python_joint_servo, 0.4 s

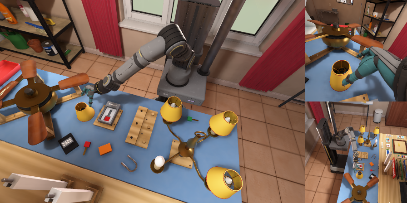R joints 15 37 -36 106 114 -15 -21, 385 -440 874, 49 -33 -81, -56 -83 0, 55, tips 13 -6 105, 13 85 105, 5 37 62. Torso joints 498. Base. Camera 704 -23 1511, -54 -10 -83, -27 96 6
arm.servo_j([0.263, 0.651, -0.629, 1.844, 1.990, -0.258, -0.367])
arm.gripper.move(0.055)
arm.move_thumb(0.013, -0.006, 0.105)
arm.move_index(0.013, 0.085, 0.105)
arm.move_middle(0.005, 0.037, 0.062)
torso.move(0.498)
base.move(0.000, 0.000, 0.000)

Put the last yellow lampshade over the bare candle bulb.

arm.servo_j([0.357, 0.797, -0.529, 1.665, 2.055, -0.289, -0.402])
arm.move_thumb(0.013, -0.007, 0.105)
arm.move_index(0.013, 0.085, 0.106)
arm.move_middle(0.006, 0.037, 0.062)
